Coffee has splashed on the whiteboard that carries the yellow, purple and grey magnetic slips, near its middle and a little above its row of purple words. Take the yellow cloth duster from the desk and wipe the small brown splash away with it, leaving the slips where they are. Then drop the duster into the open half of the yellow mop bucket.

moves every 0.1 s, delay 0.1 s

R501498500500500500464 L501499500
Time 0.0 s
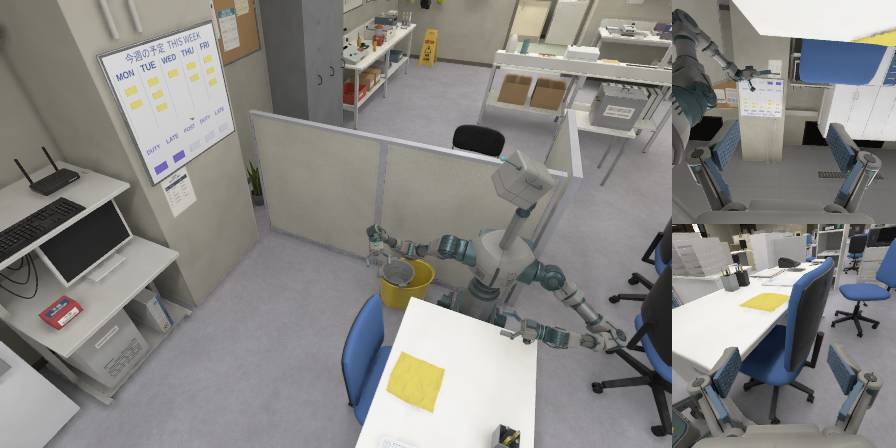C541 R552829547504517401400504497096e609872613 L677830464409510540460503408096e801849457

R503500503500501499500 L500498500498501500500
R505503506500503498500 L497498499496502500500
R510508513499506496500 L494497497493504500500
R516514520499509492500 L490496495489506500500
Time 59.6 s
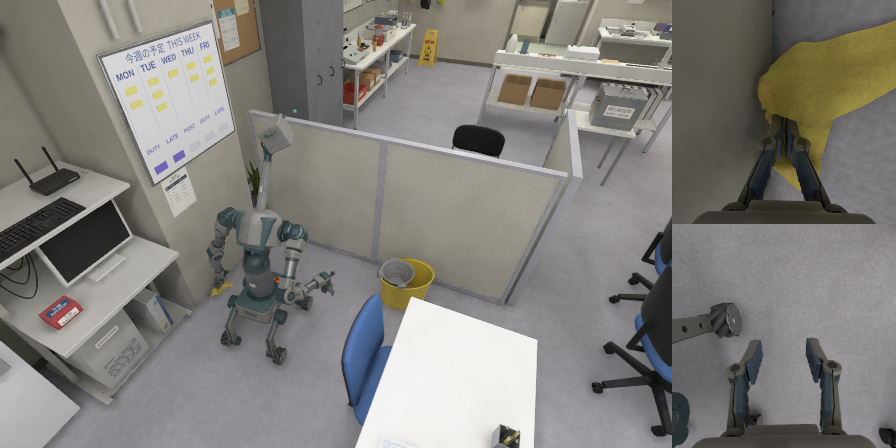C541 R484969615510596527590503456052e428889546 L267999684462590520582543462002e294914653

L533490519503502496500e489494497
L536488520503502495500e491495498
L539486521502502495500
L543485521502502495500
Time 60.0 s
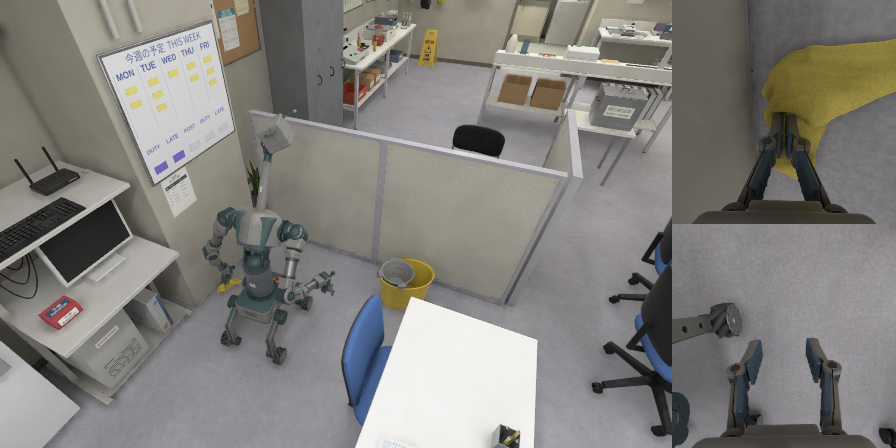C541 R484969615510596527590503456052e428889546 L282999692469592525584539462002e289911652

L545484521503501494500
L547482522503501494500
L547482522502502494500
L547482522502502494500
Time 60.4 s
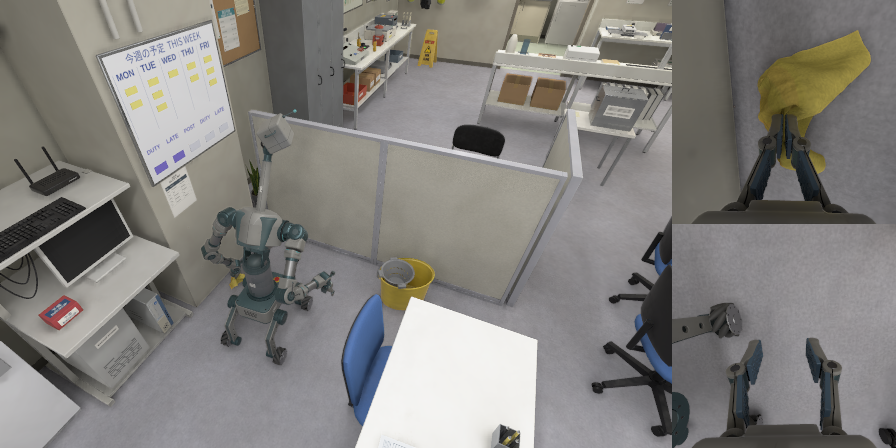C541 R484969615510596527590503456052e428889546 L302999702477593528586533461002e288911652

L547483522503501494500
L548483522503501494500
L547482522502502494500
L547480521502502494500e508504512
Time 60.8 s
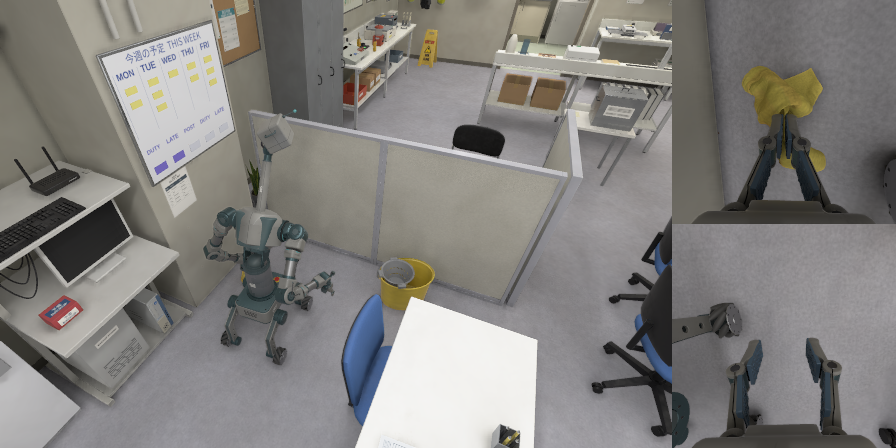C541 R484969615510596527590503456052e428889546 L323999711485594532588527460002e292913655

L546479522502501494500
L544477522502501494500
L543474523502501494500
L541471523502501494500
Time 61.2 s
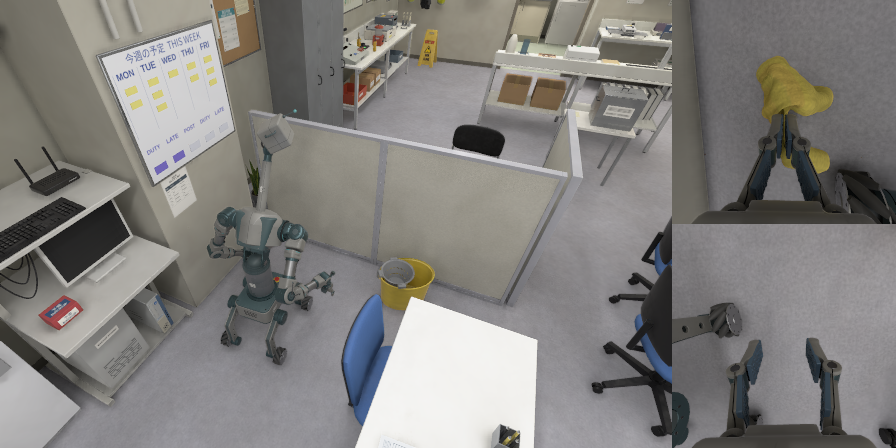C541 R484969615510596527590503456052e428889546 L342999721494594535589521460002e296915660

L539470523501501495500
L537468524501501495500
L536465524500501495500
L533463523500501495500
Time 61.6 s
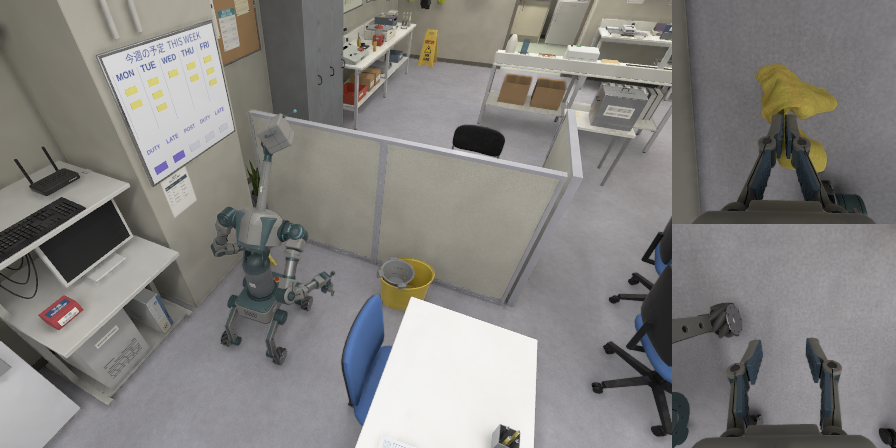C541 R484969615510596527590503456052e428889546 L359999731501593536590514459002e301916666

L531462523500501496500
L529460524500500496500e511500522
L527458524499500496500
L525457523499500496500
